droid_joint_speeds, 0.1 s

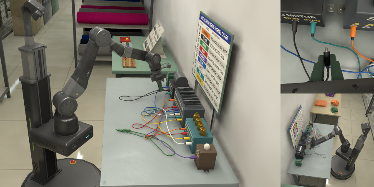R joints -59 38 70 -6 55 19, 450 488 99, 22 20 -95, 68 -73 0, 11. Torso joints 296. Base. Camera 1137 -1179 921, -40 81 -43, 88 47 5

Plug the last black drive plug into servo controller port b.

[0.37, 0.01, 0.11, 0.02, -0.12, 0.08, 1.00, 0.000, 0.000, 0.000, 0.00]
